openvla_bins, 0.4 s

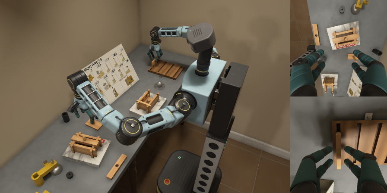R 78 -305 1870, 2 74 67, 88 31 -37, 27, tips 18 -22 131, 19 21 131, -19 22 131, -19 -22 131. L -279 95 1141, 2 74 67, -87 -32 37, 70, tips 19 43 131, 19 -43 131, -19 -43 131, -19 43 131. Base. Camera 1113, -1 -74 -67

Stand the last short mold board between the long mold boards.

128 134 134 128 128 128 63 128 128 128 128 128 128 128 128 128 128 128 128 128 128 128 128 128 128 158 128 128 128 128 128 128 128 128 128 128 128 128 128 128 128
